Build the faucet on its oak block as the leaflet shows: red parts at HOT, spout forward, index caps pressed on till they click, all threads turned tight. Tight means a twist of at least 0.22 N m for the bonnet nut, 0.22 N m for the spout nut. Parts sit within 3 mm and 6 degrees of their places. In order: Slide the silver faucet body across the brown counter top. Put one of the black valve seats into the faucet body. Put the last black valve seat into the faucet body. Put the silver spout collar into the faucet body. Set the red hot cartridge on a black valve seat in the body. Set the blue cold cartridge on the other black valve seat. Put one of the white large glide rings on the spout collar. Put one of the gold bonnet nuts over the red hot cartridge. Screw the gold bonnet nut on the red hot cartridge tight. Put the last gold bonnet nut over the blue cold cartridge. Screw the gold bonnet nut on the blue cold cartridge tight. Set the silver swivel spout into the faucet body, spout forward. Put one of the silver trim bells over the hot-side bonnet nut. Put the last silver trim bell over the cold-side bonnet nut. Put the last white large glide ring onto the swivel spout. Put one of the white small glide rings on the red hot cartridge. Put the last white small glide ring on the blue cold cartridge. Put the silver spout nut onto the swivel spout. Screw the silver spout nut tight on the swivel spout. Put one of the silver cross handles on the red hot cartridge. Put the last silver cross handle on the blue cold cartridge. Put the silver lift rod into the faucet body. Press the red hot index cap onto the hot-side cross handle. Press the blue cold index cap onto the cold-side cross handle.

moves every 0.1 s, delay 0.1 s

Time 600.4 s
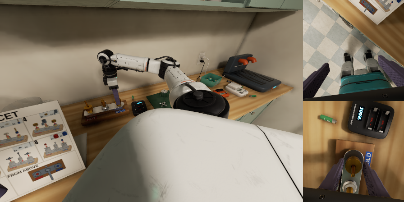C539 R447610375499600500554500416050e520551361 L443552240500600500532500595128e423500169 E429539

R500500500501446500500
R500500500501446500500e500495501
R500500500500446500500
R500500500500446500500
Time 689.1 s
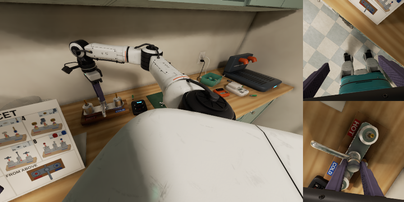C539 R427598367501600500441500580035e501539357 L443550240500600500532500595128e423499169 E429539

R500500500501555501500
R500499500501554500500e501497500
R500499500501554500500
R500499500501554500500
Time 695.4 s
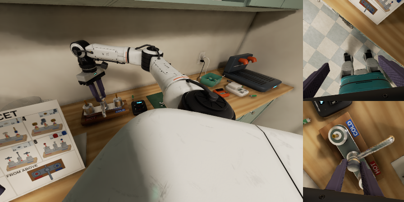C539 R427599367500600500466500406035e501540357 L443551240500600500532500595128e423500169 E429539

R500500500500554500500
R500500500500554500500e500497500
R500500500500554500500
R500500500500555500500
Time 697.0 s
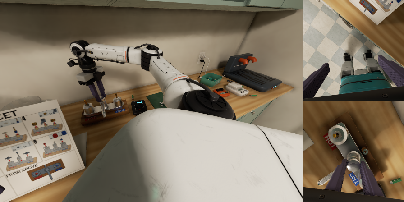C539 R427599367500600500539500592035e501539357 L443550240500600500532500595128e423500169 E429539

R500499500501554500500
R500499500501554500500e500497500
R500499500500554500500
R500499500500555500500
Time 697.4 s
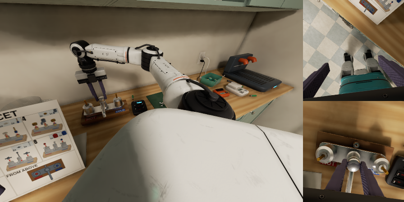C539 R427600367500600500597500524035e501539357 L443551240500600500532500595128e423500169 E429539

R500499500500555500500
R500499500500554500500
R500499500501554500500
R500499500501555500500e500498500
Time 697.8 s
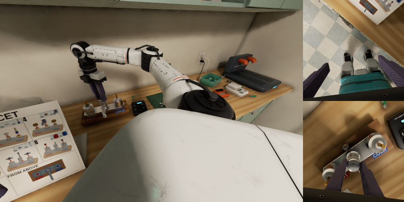C539 R427600367500600500588500453035e501540357 L443552240500600500532500595128e423500169 E429539

R500499500500555501500
R500499500500550501510
R500499500501531500500
R500499500501511500500
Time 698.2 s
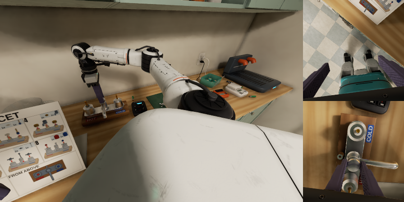C539 R427601367500600500527500404035e501541357 L443553240500600500532500595128e423500169 E429539

hold
hold
hold
R500500500500477500500
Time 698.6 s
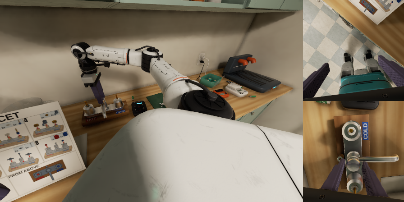C539 R427601367500600501518501402045e501541357 L443553240500600500532500595128e423500169 E429539

R500500500500454499500
R500500500500446499500
R500500500500446500500
R500500500500446500500
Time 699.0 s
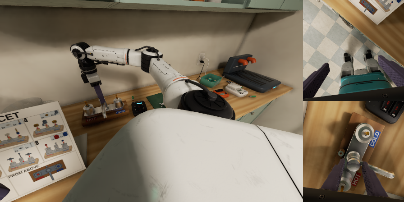C539 R427601367500600501574500433045e501541357 L443552240500600500532500595128e423500169 E429539

R500500500500445500500
R500501500500445499500
R500501500500446499500
R500500500499446500500e500497500
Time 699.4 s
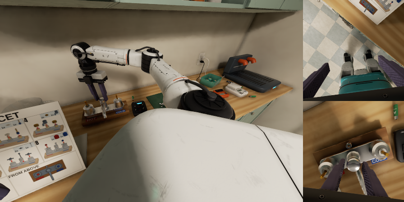C539 R427601367500600501600500499045e501541357 L443552240500600500532500595128e423500169 E429539

R500500500499446500500
R500499500500446500500
R500500500500445500500
R500500500500445500500
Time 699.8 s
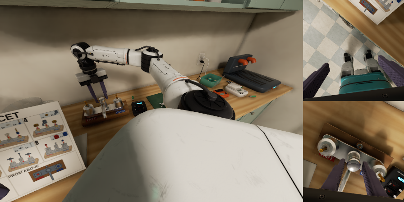C539 R427601367500600500569499573045e501541357 L443552240500600500532500595128e423500169 E429539

R500500500500446500500
R500500500500446500500
R500500500500446500500
R500500500500446499500e500496499
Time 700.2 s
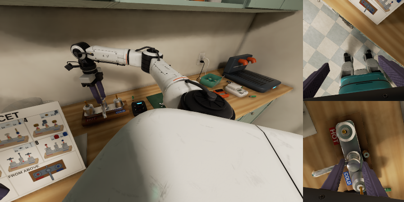C539 R427601367500600501492499600045e501541357 L443552240500600500532500595128e423500169 E429539

R500500500500446499500 Le500500500
R500499500500446500500
R500500500499445500500
R500501500500445499500
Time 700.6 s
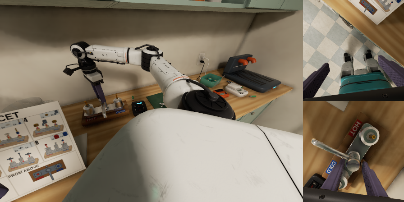C539 R427601367500600501415500553045e501540357 L443552240500600500532500595128e423500169 E429539

R500500500500446499500
R500500500500446500500
R500500500500446500500
R500500500500446499500
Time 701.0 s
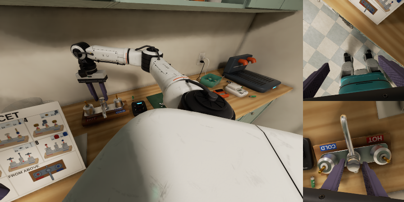C539 R427601367500600501404500473045e501540357 L443552240500600500532500595128e423500169 E429539

R500500500500445499500
R500500500500445500500
R500500500500450500460
R500500500500469500460
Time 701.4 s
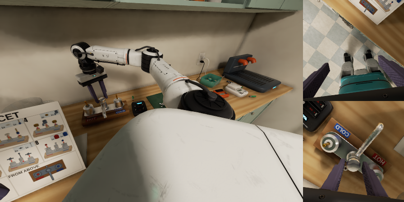C539 R427601367500600500446500416045e501541357 L443552240500600500532500595128e423500169 E429539

R500500500500489500460
R500500500
R500500500500500500465
hold
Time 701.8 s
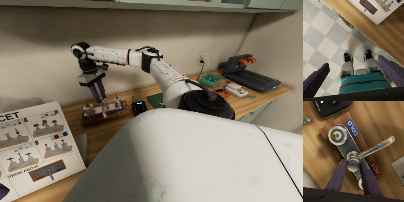C539 R427601367500600500471500404035e501541357 L443552240500600500532500595128e423500169 E429539

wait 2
R500500500500523500500
R500500500500547500500
R500500500500554500500
R500500500500554500500
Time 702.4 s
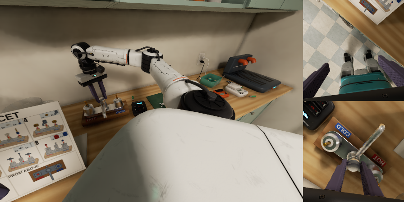C539 R427601367500600500425500434035e501541357 L443552240500600500532500595128e423500169 E429539

R500500500500554500500e500498500
R500500500500555500500
R500500500500555500500
R500500500501554501500
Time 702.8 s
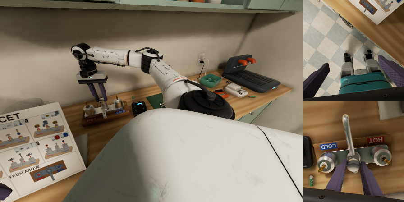C539 R427602367500600500400500500035e501542357 L443553240500600500532500595128e423501169 E429539

R500500500501554501500
R500500500500555501500e501496500
R500500500500555501500
R500500500500554501500
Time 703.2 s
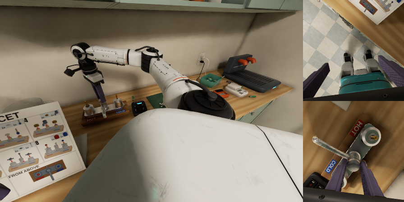C539 R427600367500600500433500574035e501540357 L443552240500600500532500595128e423500169 E429539

R500499500501554501500
R500499500501554500500
R500499500501554500500
R500499500501555500500
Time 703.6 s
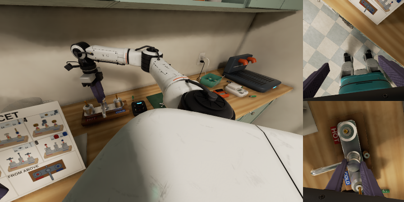C539 R427600367500600500508500600035e501540357 L443552240500600500532500595128e423500169 E429539

R500499500501555500500
R500499500501554500500
R500499500501554500500
R500499500501555500500
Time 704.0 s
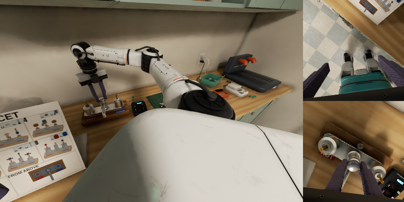C539 R427601367500600500579500561035e501541357 L443552240500600500532500595128e423500169 E429539

R500499500501555500500e500497500
R500499500501554500500
R500499500500554500500
R500499500500555500500
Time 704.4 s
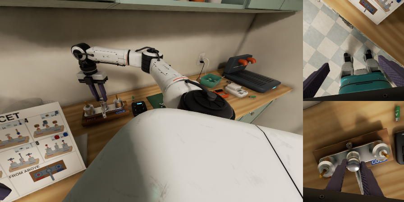C539 R427601367500600500596500473035e501542357 L443553240500600500532500595128e423500169 E429539

R500499500500555500500
R500499500500554500500
R500499500500554500500e500498500
R500499500501551500510
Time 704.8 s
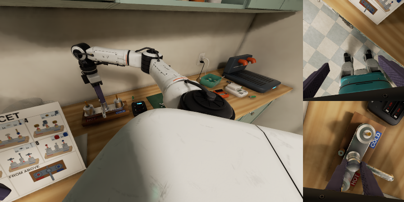C539 R427602367501600500554500416035e501542357 L443553240500600500532500595128e423501169 E429539

R500499500501532500500
R500499500500511500500
hold
hold
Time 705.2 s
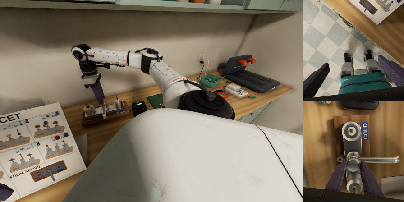C539 R427602367501600500518500402045e501542357 L443554240500600500532500595128e422501169 E429539

hold
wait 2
R500500500500477500500
R500500500500454500500
R500500500500447500500
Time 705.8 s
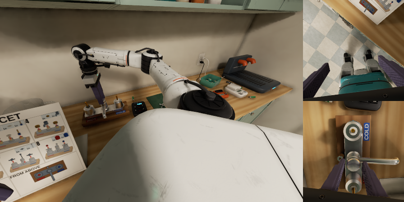C539 R427602367500600500541500409045e501543357 L443554240500600500532500595128e422501169 E429539

R500500500500446500500
R500500500500446500500
R500500500500446500500
R501500500500446500500
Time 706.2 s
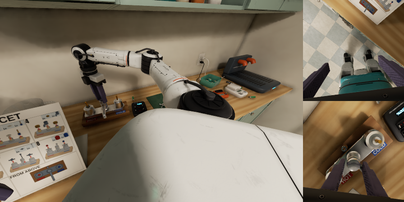C539 R427602367500600500591500458045e501543357 L443554240500600500532500595128e422501169 E429539

R501500500500446499500
R500500500500446499500e499497500
R499500500500446500500
R500500500500446500500
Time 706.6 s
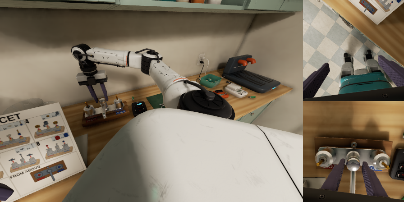C539 R427603367501600501592499538045e501543357 L443554240500600500532500595128e422501169 E429539

R500501500500446500500
R500500500499446500500
R500500500500450500460
R500500500500469500460
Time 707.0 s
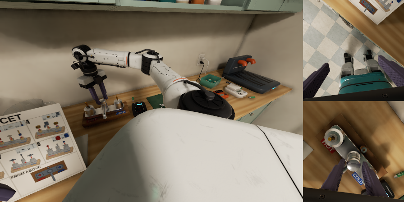C539 R427603367500600501535499594045e501544357 L443555240500600500532500595128e422501169 E429539

R500500500500490500460
R499500500500499500463
hold
hold
R500500500500522500500
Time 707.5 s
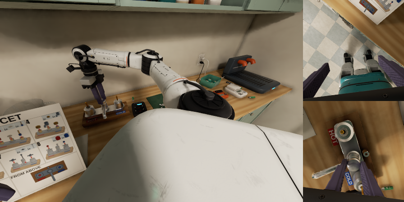C539 R427603367500600501508499600035e501544357 L443555240500600500532500595128e422501169 E429539

R500500500500544500500
R500500500500552500500e500497500
R500500500500552501500
R500499500500552501500
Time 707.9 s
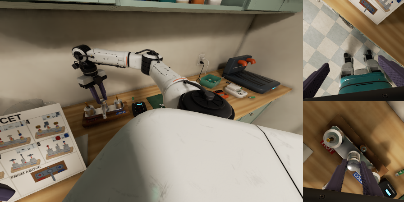C539 R427603367501600501557499582035e501543357 L443555240500600500532500595128e422501169 E429539

R500499500500552500500
R500499500500552500500
R500499500500552500500
R500499500500552501500
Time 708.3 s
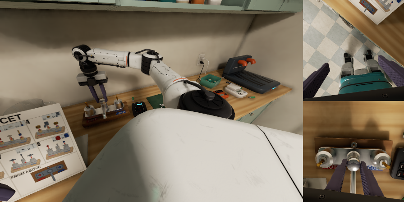C539 R427603367501600500598499517035e501544357 L443555240500600500532500595128e422501169 E429539

R500499500501553501500
R500499500501553500500
R500499500500550500500e499497500
R500500500500532500500
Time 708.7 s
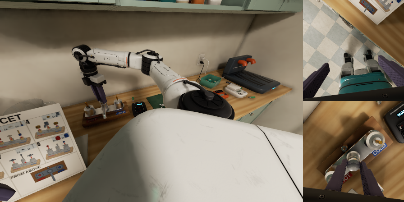C539 R427603367500600501577500436036e501544357 L443555240500600500532500595128e422501169 E429539

R501500500500512500500
R500500500
hold
R500500500500503500500
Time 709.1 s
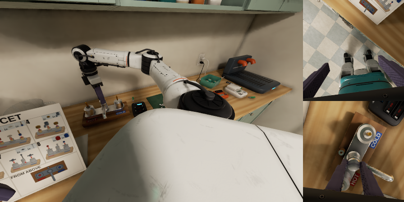C539 R427603367500600501563500423035e501543357 L443555240500600500532500595128e422501169 E429539

R500500500500513500500
R500500500500522500500
R500500500500516500500
hold
